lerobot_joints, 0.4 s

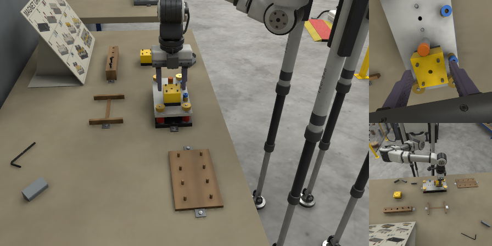R joints 37 103 -85 120 -76 87 -7, 617 169 103, 0 0 -100, -100 -1 0, 60. Torso joints 621. Base. Camera 688 1062 608, -10 -81 -58, -99 11 2
{"j1.pos": 37.3, "j2.pos": 103.2, "j3.pos": -85.5, "j4.pos": 120.3, "j5.pos": -76.4, "j6.pos": 87.2, "j7.pos": -7.2, "grip.pos": 54, "t1.pos": 620.8, "forward.pos": 0.0, "left.pos": 0.0, "turn_left.pos": 0.0}

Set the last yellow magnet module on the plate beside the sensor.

{"j1.pos": 47.3, "j2.pos": 103.8, "j3.pos": -81.0, "j4.pos": 120.9, "j5.pos": -73.5, "j6.pos": 90.4, "j7.pos": -15.4, "grip.pos": 58, "t1.pos": 620.8, "forward.pos": -0.2, "left.pos": -0.2, "turn_left.pos": 0.0}
